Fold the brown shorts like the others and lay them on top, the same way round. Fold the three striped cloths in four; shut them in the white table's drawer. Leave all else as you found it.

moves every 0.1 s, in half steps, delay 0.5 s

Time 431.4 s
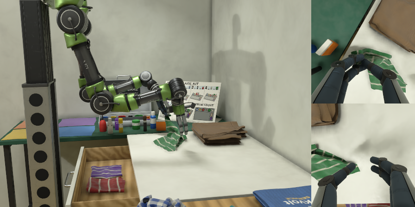C510 R531605649516598506515503401034t500474646i512525647m488525646e439563624 L515599734536593508552487416000t500504644i512494647m488503644e402567733

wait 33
R502500517t500498500i500502500m500502500
R508500534498498501500
R513502558496496502500i500502500
R518504576497494504500
R519508587497494504500
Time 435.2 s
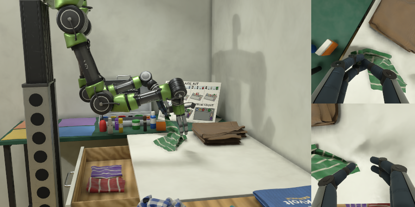C510 R531605649516599506515503401034t500474646i512525647m488525646e439563624 L515600734536593508552487416000t500504644i512494647m488503644e402567733

R517510592497492504500
R514512591497492504500
R513512592497492504500
R512514590497494504500
R510514591496494504500
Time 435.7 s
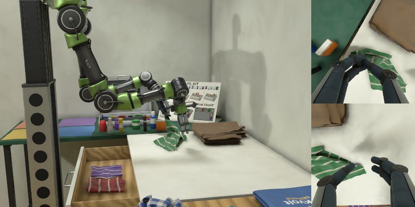C510 R533605659515599504517502401038t500472646i512527647m488527646e442562627 L515600734536593508552487416000t500504644i512494647m488503644e402567733

R508516592497494504500
R505518591497492504500
R503520590497492504500
R503524590496492506500
R500526589496492506500
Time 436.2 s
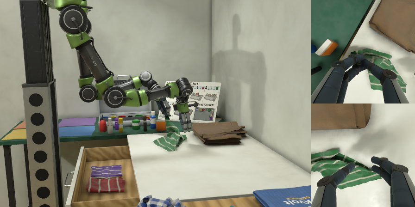C510 R537608678511599503522500402038t500472646i512527647m488527646e450558634 L515600734536593508552487416000t500504644i512494647m488503644e402567733

R500528585498492505500
R496526573498494505500
R496520558
R496512536499498503500
R497504517
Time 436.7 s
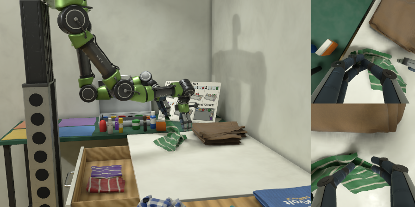C510 R538613697507600500527498404038t500472646i512527647m488527646e459552644 L515600734536593508552487416000t500504644i512494647m488503644e402567733

hold
hold
hold
hold
hold
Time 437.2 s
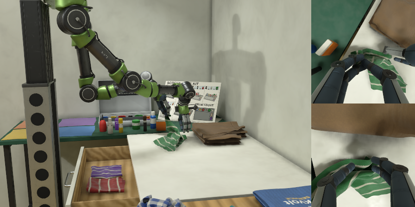C510 R538618711504600499530497405038t500472646i512527647m488527646e466543653 L515600734536593508552487416000t500504644i512494647m488503644e402567733

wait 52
R496502500500498500500t500501500i500499500m500498500
R493508504500496500500t500504499i500497499
R490514507497494499500t500501500i500499500
R489520510496492500500
R490524507496490500500
R491526504496490500500
R492526502
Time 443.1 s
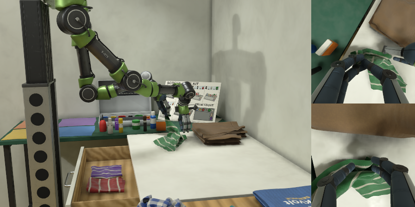C510 R538618711504600499531497405037t500472646i512526647m488526646e467542654 L515600734536593508552487416000t500504644i512494647m488503644e402567733

R493526499
R492524497
R495518498
hold
R496504497
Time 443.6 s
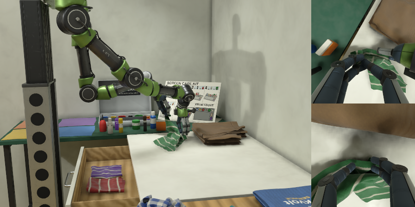C510 R536623713504600496537495407035t500473646i512526647m488525646e469539657 L515600734536593508552487416000t500504644i512494647m488503644e402567733

hold
hold
hold
hold
hold
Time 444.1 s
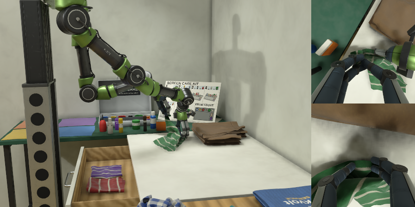C510 R535628713504600496537495407035t500473646i512526647m488525646e471537658 L515600734536593508552487416000t500504644i512494647m488503644e402567733

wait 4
R498500496
R498502496
R498504496
R497504499
R497506499
R497506499
Rm500501501
hold
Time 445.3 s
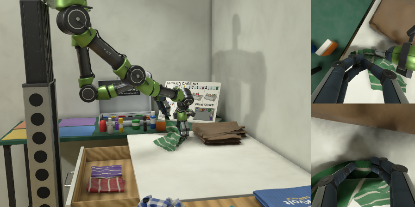C510 R535628712504600496537494407035t500473646i512526647m488525646e471536658 L515600734536593508552487416000t500504644i512494647m488503644e402567733

hold
R496502496
hold
hold
R496504497t500499501
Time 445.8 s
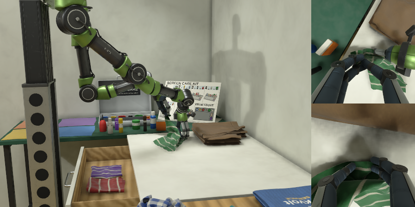C510 R536629713504600496538495407034t500474645i512526647m488525646e473534659 L515600734536593508552487416000t500504644i512494647m488503644e402567733

hold
hold
Rt500498501
hold
hold
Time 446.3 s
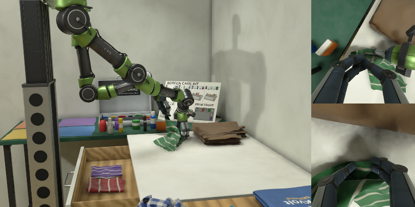C510 R536629713504600496538495407035t500474645i512526647m488525647e472535659 L515600734536593508552487416000t500504644i512494647m488503644e402567733

Rt500498500
hold
R496504496500500500500t500497500
Rm500502500
R496504496503500501500
hold
Rt500498501
hold
Rm500502501
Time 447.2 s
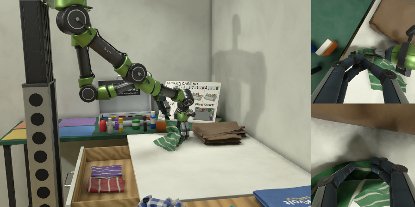C510 R536629713504600496538495407035t500474645i512526647m488525647e473534659 L515600734536593508552487416000t500504644i512494647m488503644e402567733

R496506497
hold
Rm500502501
hold
Rt500499501
Rm500502502
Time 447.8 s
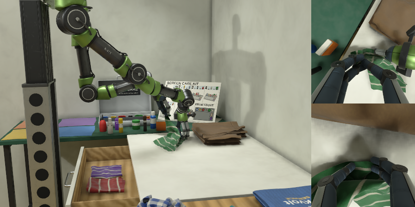C510 R536629713503600497538496407035t500473645i512526647m488525646e473534659 L515600734536593508552487416000t500504644i512494647m488503644e402567733

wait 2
Rt500505500i500495500m500496501
R496506496t500506500m500495500
R496504496t500506500i500495500m500494500
R494504496t500506500i500495500m500494500
Rt500506500i500495500m500495500
Rt500506500i500495500m500495500
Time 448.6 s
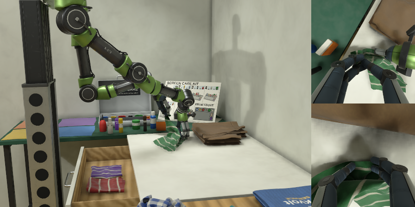C510 R536629713503600497538496407035t500473646i512526647m488525647e474533659 L515600734536593508552487416000t500504644i512494647m488503644e402567733

Rt500506500i500495500m500495500
Rt500506500i500495500
Rt500506500i500495500m500496501
R494506496t500506500i500495500m500496501
Rt500506500i500494500
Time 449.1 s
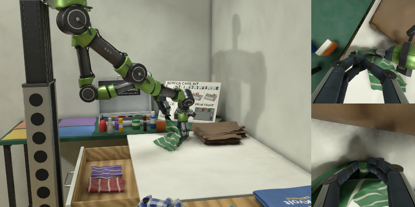C510 R536629713504600497538496407019t500483646i512518647m488518646e473534659 L515600734536593508552487416000t500504644i512494647m488503644e402567733

R494506496t500507499i500494500m500501500
Rt500502499i500494500
R496506496i500494500
R496504496i500493499
Rt500502499i500498499
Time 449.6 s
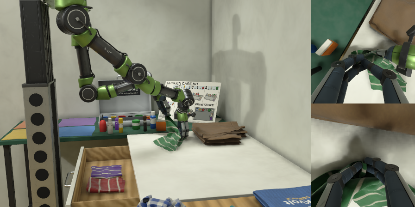C510 R536629713504600497538496407006t500490646i512511647m488514647e473534659 L515600734536593508552487416000t500504644i512494647m488503644e402567733

Rt500515493i500489494m500491497
R495504498t500526484i500480488m500482492
R495504498t500531478i500474484m500477489
Rt500529480
R496504497t500526482
